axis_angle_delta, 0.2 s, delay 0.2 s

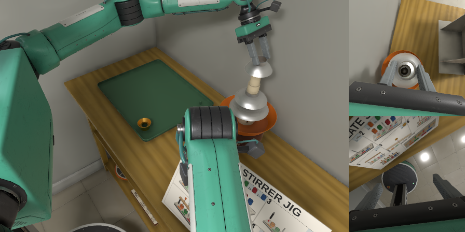R 461 -199 353, 0 0 -100, 0 -100 0, 110. L 814 186 385, 21 -50 -84, -93 -36 -2, 44. Camera 332 -462 878, 19 68 -71, 96 -29 -2

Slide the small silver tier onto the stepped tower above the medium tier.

right position: -0.1 0.0 0.0; rotation: 0.39 -0.34 -0.86 0.1
left position: 0.0 0.1 -1.0; rotation: -0.55 -0.78 0.31 0.1; gripper: 3.4
